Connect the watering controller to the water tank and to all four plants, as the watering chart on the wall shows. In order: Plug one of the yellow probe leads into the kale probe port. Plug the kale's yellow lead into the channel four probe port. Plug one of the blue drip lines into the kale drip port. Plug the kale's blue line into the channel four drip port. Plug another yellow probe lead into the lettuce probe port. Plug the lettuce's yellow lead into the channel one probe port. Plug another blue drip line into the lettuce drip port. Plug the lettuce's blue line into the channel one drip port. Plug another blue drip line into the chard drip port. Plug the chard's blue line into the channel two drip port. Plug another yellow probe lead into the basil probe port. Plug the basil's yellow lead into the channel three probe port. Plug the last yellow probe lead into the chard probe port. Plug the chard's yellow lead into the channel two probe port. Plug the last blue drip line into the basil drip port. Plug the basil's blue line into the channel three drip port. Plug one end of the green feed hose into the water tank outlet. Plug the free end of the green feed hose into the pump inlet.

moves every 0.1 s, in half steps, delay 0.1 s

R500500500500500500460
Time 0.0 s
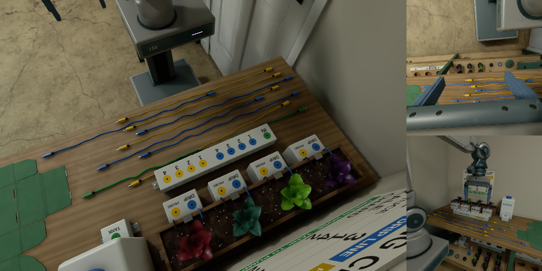C565 R417601390500600500591500542110e447521469

R505506488501494502460
R514514470502486508460
R526526444503474514460
R535536424504462521463
R541544409505456522500
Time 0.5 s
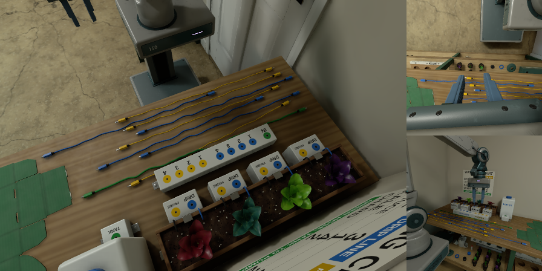C565 R422606380491600502582506557028e448520459

R544546406505454522500
R542544407505454522500
R542544407503454523500
R542544407503452523500
R544544406503452523500
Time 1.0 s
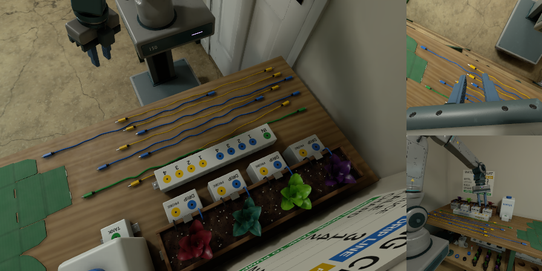C565 R432618356471596498549516585028e455523435

R544544406503454523500
R544544406503454523500
R542544407504454525500
R542542407504454525500
R544544406503454523500
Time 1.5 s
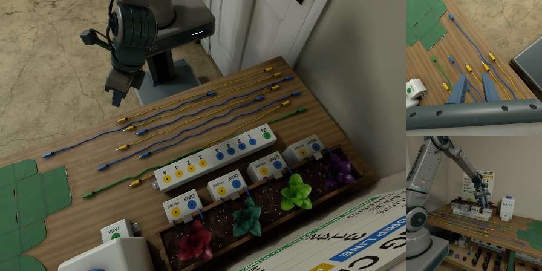C565 R443629332454588487507518598028e465532414

R542546407503452523500
R539552409503452523500
R536560412503454523500
R529570420503454523500
R521582431503452523500
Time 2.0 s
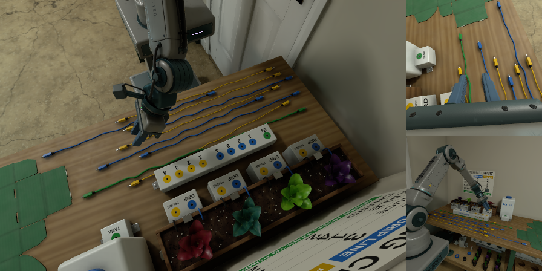C565 R453644309446579470464511593028e475546397

R510592445504452525500
R502598459504454525500
R495588473502464517500
R492568484500482509500
R490540494
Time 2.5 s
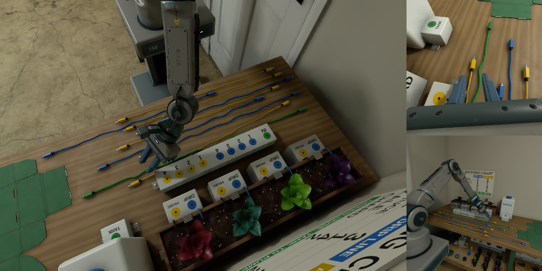C565 R454666299446571454435500576028e485561387

hold
R498508501
hold
R498508501502500499497
R493508495
R481510485503498501500
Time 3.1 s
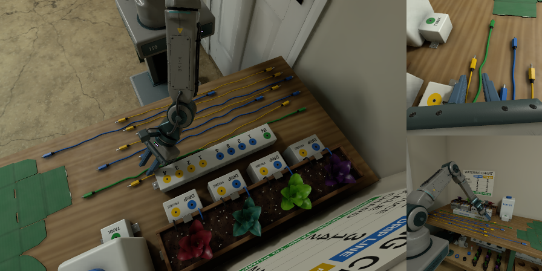C565 R454667299447571453435501576025e486563386

R470510472
R465506466
R464510464500498500500
R468520467
R478524475
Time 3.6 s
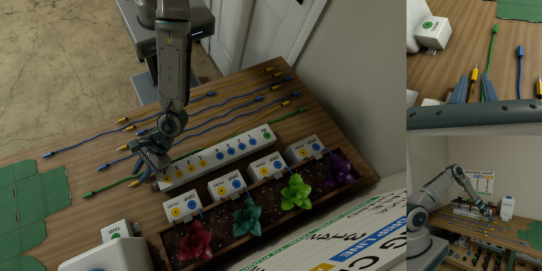C565 R446671291447571453434500575025e480568380

R489522488
R499516498
R500506500
hold
hold
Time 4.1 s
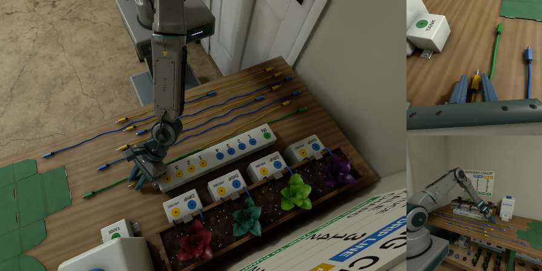C565 R444675289447571453434500575025e480571378

hold
R500502500
R500506500
R500510500
R500500500
hold
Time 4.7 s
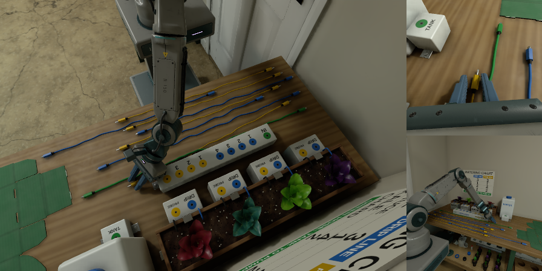C565 R444675289447571453434500575025e480572378

hold
hold
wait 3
R502500504
R501500506
hold
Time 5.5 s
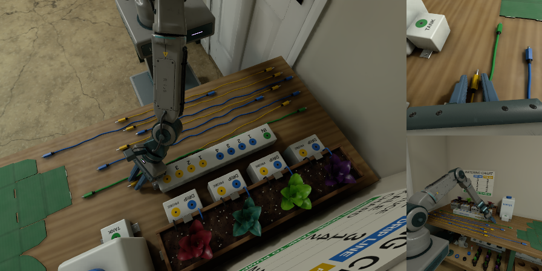C565 R444675289447571453433500575025e481571378

R501502502
hold
R500502500500500500475
hold
hold
hold
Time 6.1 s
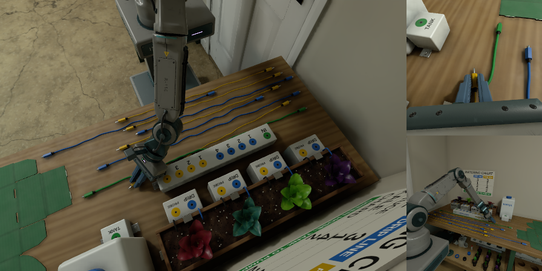C565 R444675290447571453433500575011e481571378

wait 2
R507480501
R515460499498502496500
R521442498495512485500
R523438497494526470500
R525438496492532462500
R528440497492534457500
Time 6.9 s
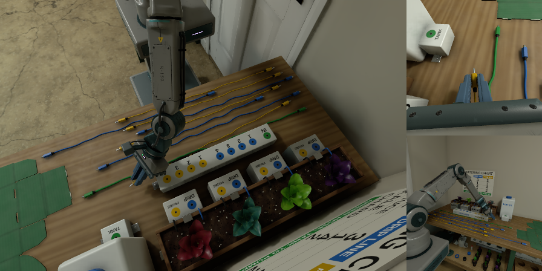C565 R449663289452576456444511582011e473562382

R532444497492534457500
R536446495492534457500
R540452495491534460500
R545454495491534460500
R551458494490534458500
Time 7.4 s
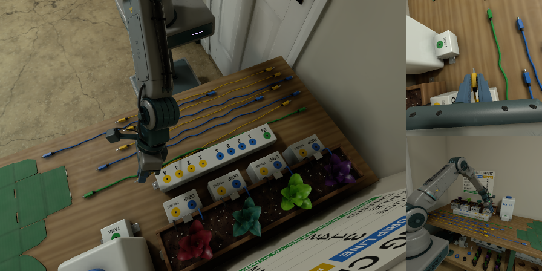C565 R458650288470587461479534592011e464554386

R553460493492534457500
R555466493492534457500
R557470493491534460500
R562476493491534460500
R565478492490534458500
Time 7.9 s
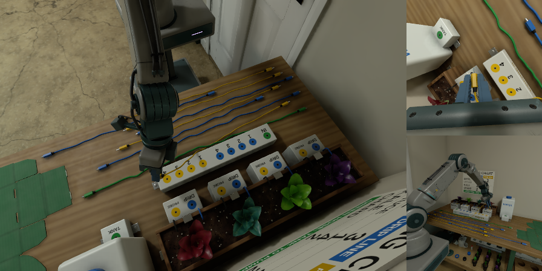C565 R472641287490591460522541588011e462551388

R565480492490534458500
R563482492490534458500
R565482492490532458500
R565484492491532460500
R565486492491534460500
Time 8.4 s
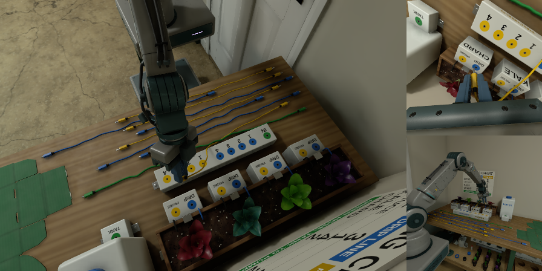C565 R489636284510587451561533572011e463549390

R567490491490534458500
R569496490490534458500
R567504491490534458500
R563526492491532460500
R551546494492528466500
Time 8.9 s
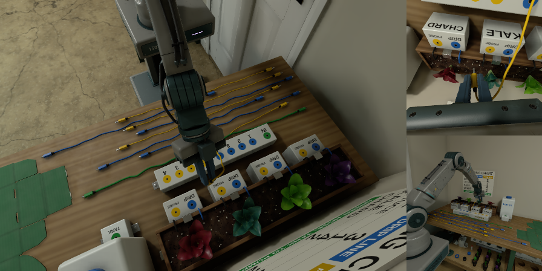C565 R506635282523576439588511547011e469550391

R529556494495518478500
R513550498
R500530500
hold
hold
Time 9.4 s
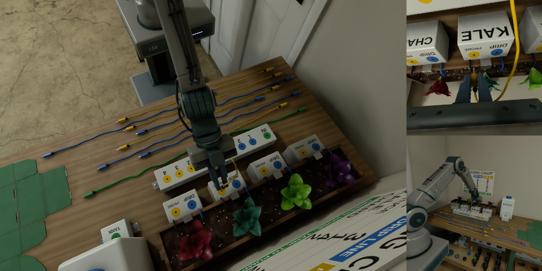C565 R511646281526570434593500537011e471555387

R500500500
hold
R500504500
R500508500
R501512502
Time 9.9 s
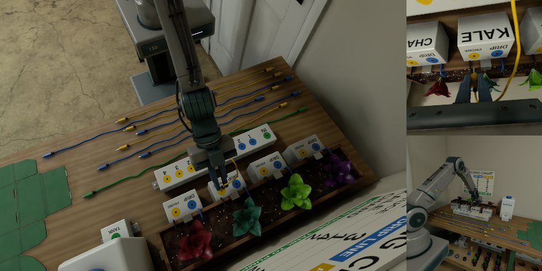C565 R512647281526571434593500537011e472555387

R501514502
R501512502
R501512502
R500512500
R503512501
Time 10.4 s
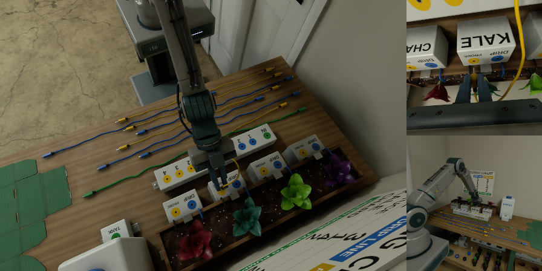C565 R512650281526571434593500537011e472557386

R502512499
R501512502
R498512501
R500512500
R500512500
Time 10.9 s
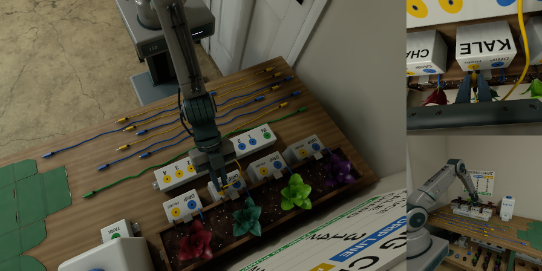C565 R512653281526571434593500537011e472558384

R500514500
R500520500
R502502499
R502502499503500501500
R501494497
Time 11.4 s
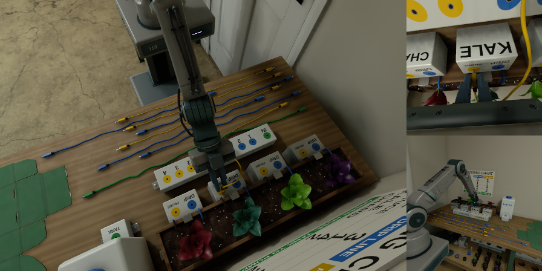C565 R512653281526571434593500537011e472558385

hold
hold
hold
R500500500
hold
hold
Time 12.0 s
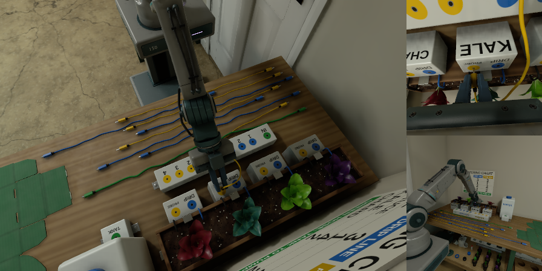C565 R512653281526570434593500537011e472558384

R500506500
R500512500
R500516500
R500518500
R500520500
R500520500
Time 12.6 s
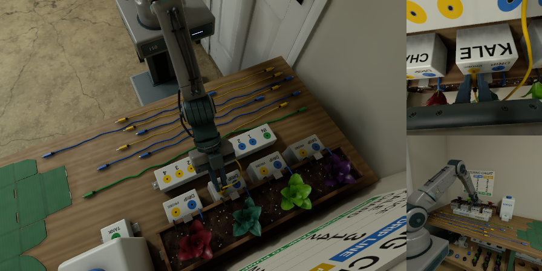C565 R512655281527570433593500537011e472559384

R500524500
R500528500
R500532500
R500502500503500501500
hold
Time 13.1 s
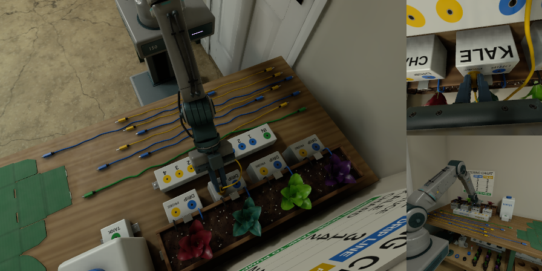C565 R512656281527568432593500537012e472560383

R499494498503500501500
hold
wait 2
R500500500500500500500
hold
hold
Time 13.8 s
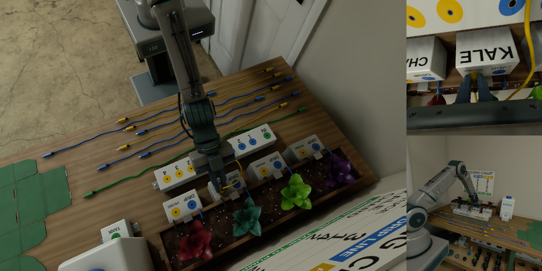C565 R512656281527570434593499537011e472560383

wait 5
R500500500500500500514
hold
hold
hold
R499496503500500500503
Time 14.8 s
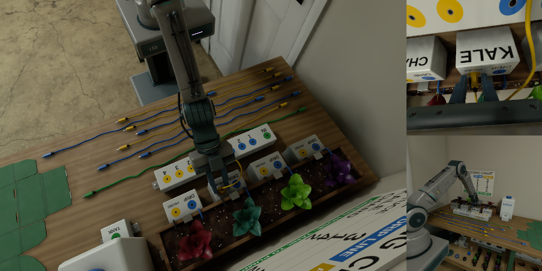C565 R512656281527570434593499537025e472560383

R493478517501500502500
R486454534
R479422551
R476400559
R488388556505504497500
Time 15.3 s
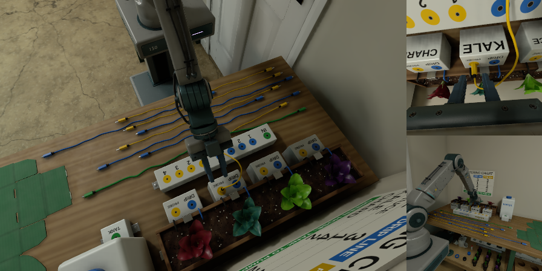C565 R508642291526570434593500537028e469547394

R507396550513510495500
R532430553527518491500
R551466566538526487500
R559494573542530485500
R562508574544530485500
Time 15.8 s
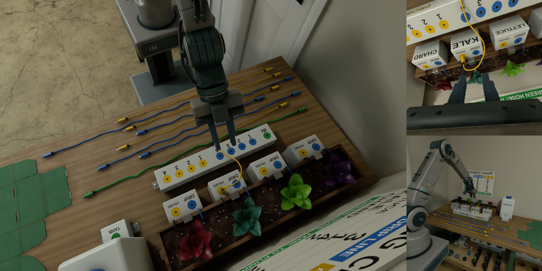C565 R516627306523582448597485519028e477538409

R561516572544530485500
R560520570544530485500
R563522571544530485500
R563522571544530485500
R560522570544530485500
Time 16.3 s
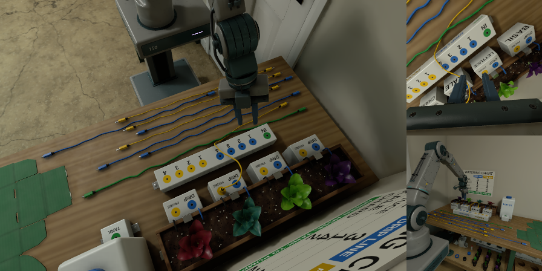C565 R532632324525594476594471483028e485540411

R560522570544530485500
R559520569543530483500
R561520568543530483500
R559526569544528485500
R559532567544528485500
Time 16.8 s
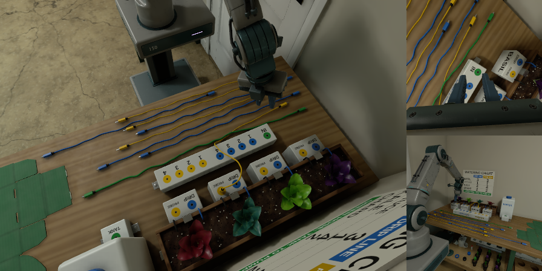C565 R548637342536593504580472448028e489543408

R555542560543530483500
R552550554543530483500
R546560546544530485500
R540568540544530485500
R532578528543530483500
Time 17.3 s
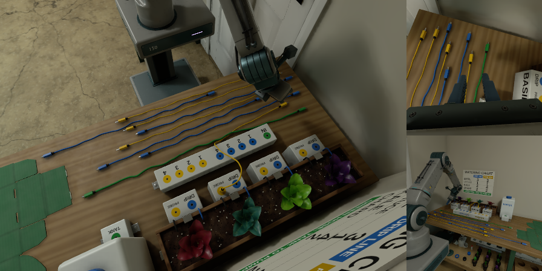C565 R561651356552581526559488420028e492552399

R525582519539528485500
R516574510526520489500
R510556506
R504530504
R501510502500500500500
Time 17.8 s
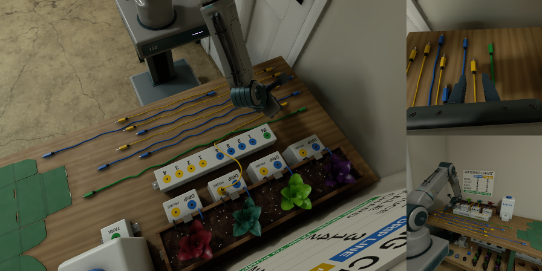C565 R565667359563571533547500412028e493563389

hold
hold
R512504505500500500497
R522508513500498500500
R532510519
R535512520
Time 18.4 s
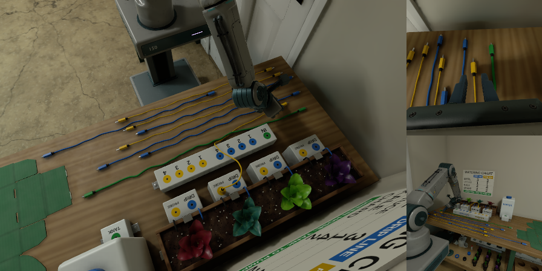C565 R568668360562571534548500412025e495565390

R533518517500498500500
R528526515
R515526508
R506520504
R500510500
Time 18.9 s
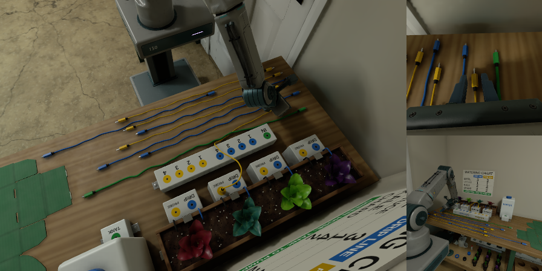C565 R575673364562571534548500413025e499569389

hold
hold
R500500500
R500504500
R500508500
R500510500
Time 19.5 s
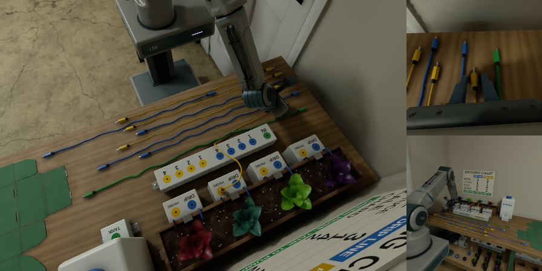C565 R575675364562571534548500413025e499570389

R500508500
R500500500
hold
hold
hold
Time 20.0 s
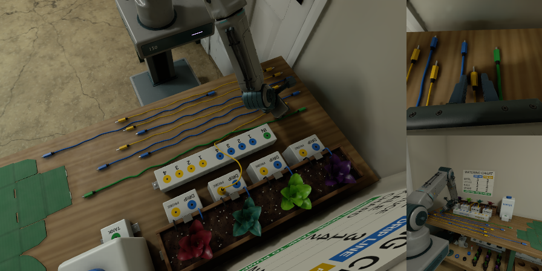C565 R575675364562571534548500412025e499570388

hold
hold
R498500501
R499500503
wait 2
R500502500500500500475
hold
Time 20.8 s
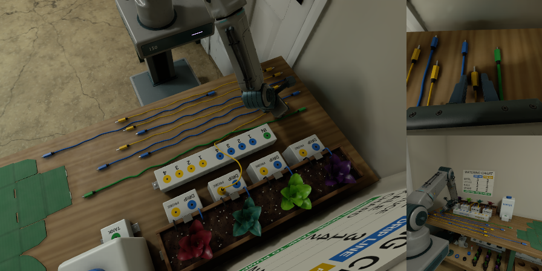C565 R575675364562571534548500413014e499570388

hold
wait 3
R496482496
R488460490496498500500
R473426482485490505500
R460404475472480512500
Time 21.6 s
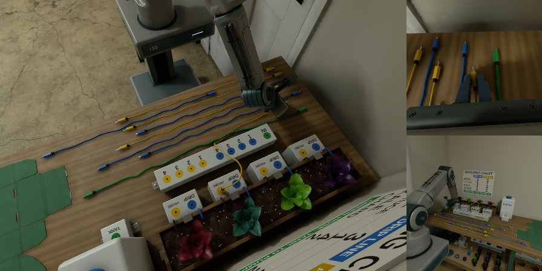C565 R573670363561572533549498413011e497564391

R449396465463474516500
R439404459459472516500
R424422447459474516500
R413440439459472516500
R403462433460472518500
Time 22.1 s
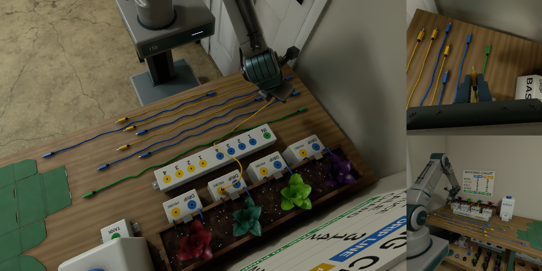C565 R557647353545587518568480430011e491547404

R399480430460472518500
R398490428460474518500
R398492426459474516500
R395492426457472517500
R395492426457472517500
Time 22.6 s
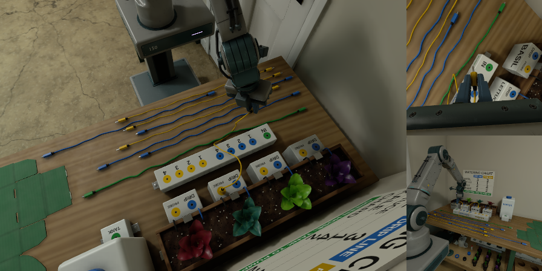C565 R531643335529595494586471458011e483541407

R396494427460474518500
R398494426460474518500
R398492426459474516500
R398492426459474516500
R396492427459472516500
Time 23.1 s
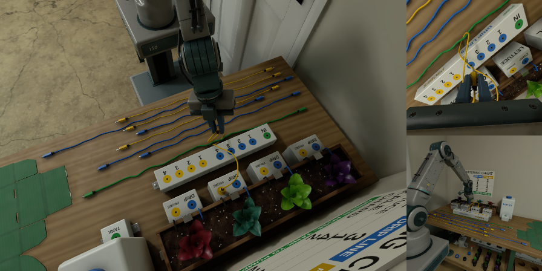C565 R505641316520592465597476491011e473539406

R395494426459472516500
R395500426459474516500
R398514428461474515500
R412542437463476515500
R426564448468478512500
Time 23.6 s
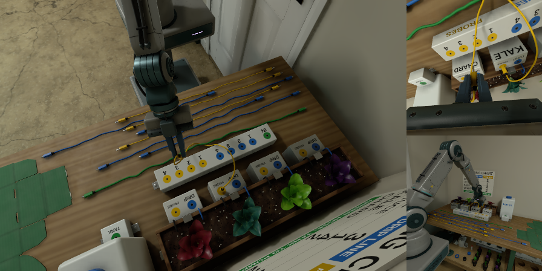C565 R479642297519578440597493521011e450542397

R460568469479486506500
R486554489
R503530501
R503512501
hold
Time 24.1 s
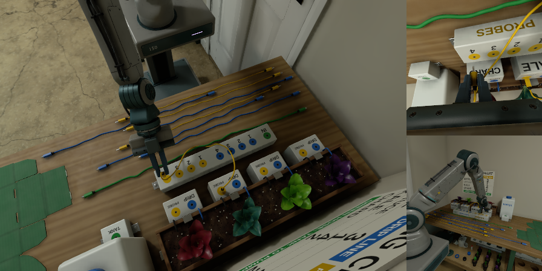C565 R471654292521570432595500530011e438551389

hold
hold
R501504502
R503510501
R503514501
R502512499
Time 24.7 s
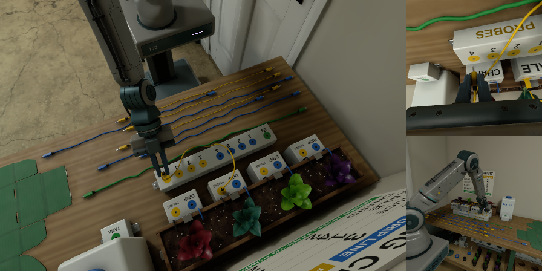C565 R472656292521570432596500530011e439552388

R502510499
R502510499
R503512501
R500512500
R500512500
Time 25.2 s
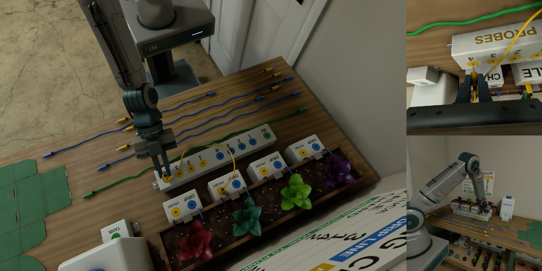C565 R472659292521570432596500530011e439554387

R498512501
R501514502
R499516503
R499518503503500501500
R499518503
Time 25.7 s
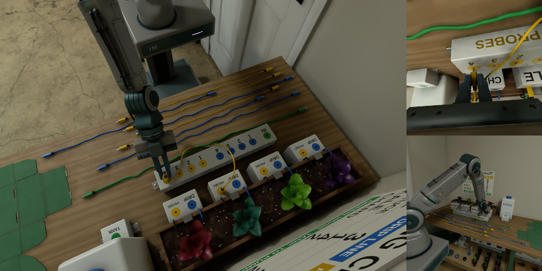C565 R472661291521570431596500529011e438555385

R500520504
R499522503
R499526503
R501530502
R499502498500500500500
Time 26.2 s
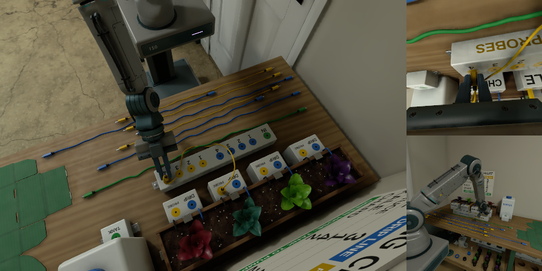C565 R472663291521569431596500529011e437557384

R500502500503500501500
hold
hold
hold
hold
R501502502503500501514
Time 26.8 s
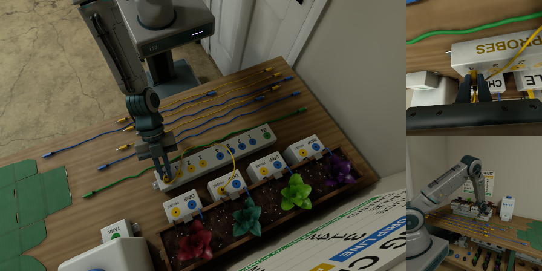C565 R472663291521569431596500529011e437557385

hold
R499502503503500501500
hold
R498498501500500500503
R497486513
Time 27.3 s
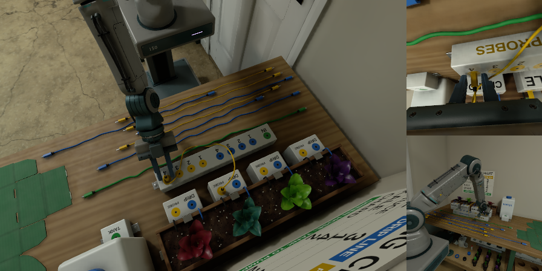C565 R472663292521570432596500529029e438556385

R492466529
R486434543
R485406550
R487388545502498504500
R489384532505492509500
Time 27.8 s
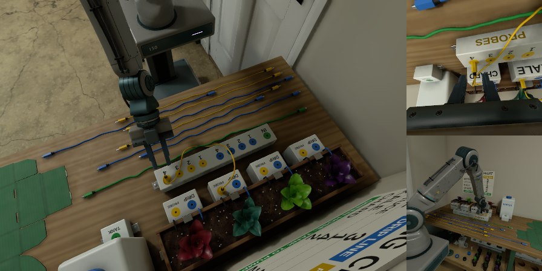C565 R469648301521570432596500529028e437542400

R496398518510484520500
R496418509515474530500
R499430507517470538500
R496434506518468540500
R496434513518468540500
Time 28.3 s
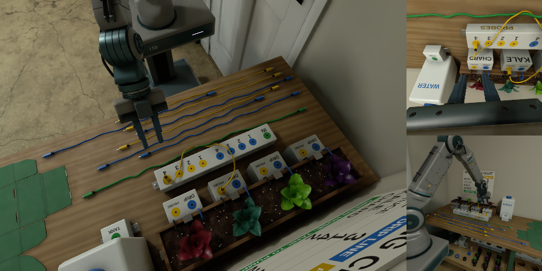C565 R468626305515581443586517548028e448532412

R492438520518468540500
R493468530518468540500
R495506538517470538500
R496538540517470538500
R494552537518468540500
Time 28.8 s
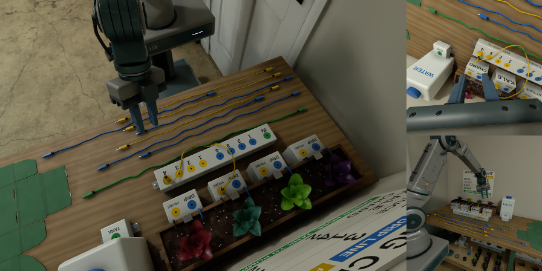C565 R466618312499591459560533573028e453531415

R495556530518468540500
R494560523518468540500
R494560519517470538500
R495560516517470538500
R493562513517468538500
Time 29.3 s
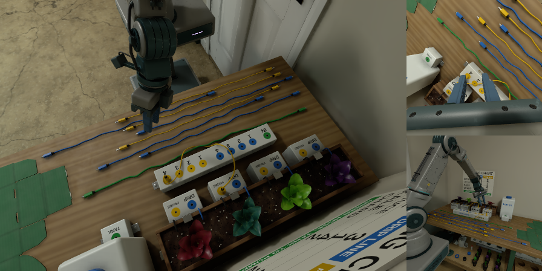C565 R464633319476592471524535591028e459535408

R494564510518468540500
R492564506518468540500
R495562503515468539500
R492562502515470539500
R493562499517470538500
